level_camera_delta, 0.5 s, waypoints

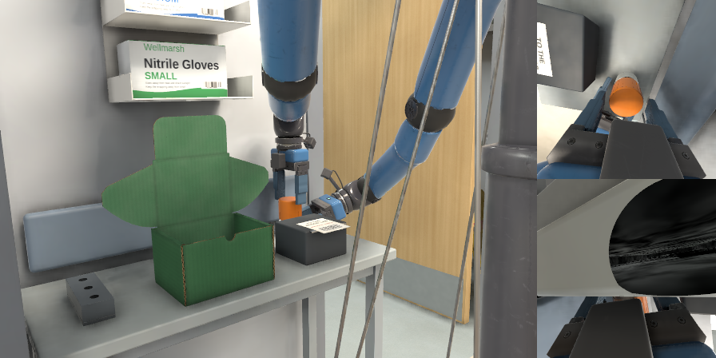R 60 303 1095, -91 34 -25, 26 0 -96, 74. L 48 229 1093, 0 100 0, -61 0 80, 72. Base. Camera 333, 0 16 99, 100 3 0

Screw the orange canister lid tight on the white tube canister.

R489505497500500500474 L499512500500500500457 B500500500
